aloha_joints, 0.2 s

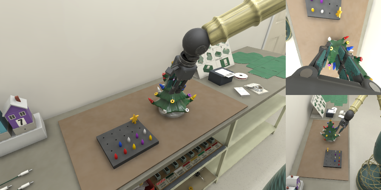R joints 155 22 46 121 -64 -51 -5, 629 -17 1092, 40 3 -91, 90 -19 39, 25. Torso joints 522. Base. Camera 126 377 1466, 76 -37 -54, -47 -88 -5
[2.702, 0.387, 0.810, 2.111, -1.112, -0.895, -0.080, 0.22, 0.522, 0.000, 0.000, 0.000]

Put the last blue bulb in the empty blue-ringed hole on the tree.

[2.639, 0.292, 0.858, 2.033, -1.014, -0.914, -0.023, 0.22, 0.522, 0.000, 0.000, 0.000]
